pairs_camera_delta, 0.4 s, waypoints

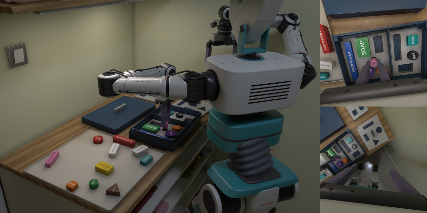R 293 -187 1424, -2 91 42, 94 -12 31, 128. L 26 76 1400, -2 90 43, 47 -37 80, 27. Base. Camera 1523, 2 -91 -42

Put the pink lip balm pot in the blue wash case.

R: position x=-1 y=+0 z=+0 | L: position x=+0 y=+19 z=+9 rotation rx=+0.4 ry=-0.3 rz=-0.5 grip=-6 | base forward=+0 left=+0 turn_left=+0.0
